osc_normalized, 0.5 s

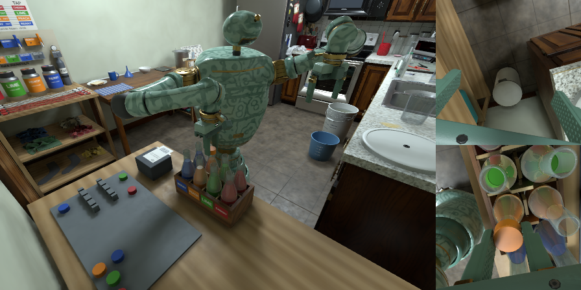R 406 -228 200, 1 0 -100, 53 -85 0, 32. L 425 200 349, 0 0 -100, 0 100 0, 110. Base. Camera 979 -406 615, -79 28 -55, 33 94 0

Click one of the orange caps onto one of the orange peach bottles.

[0.000, 0.004, 0.056, 0.007, -0.012, -0.005, 0.02, 0.000, 0.000, 0.000, 0.000, 0.000, 0.000, -1.00, 0.000, 0.000, 0.000]
